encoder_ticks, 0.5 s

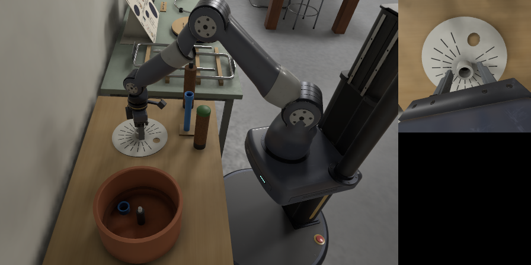R joints 32 61 73 1 46 -32, 509 -273 32, 0 1 -100, 0 100 1, 60. Torso joints 372. Base. Camera 591 545 839, -26 -66 -70, -95 29 8
2408,2740,2879,2058,2572,1680,60,372,0,0,2048

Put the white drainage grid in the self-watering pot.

2409,2755,2877,2058,2558,1679,54,372,0,0,2048
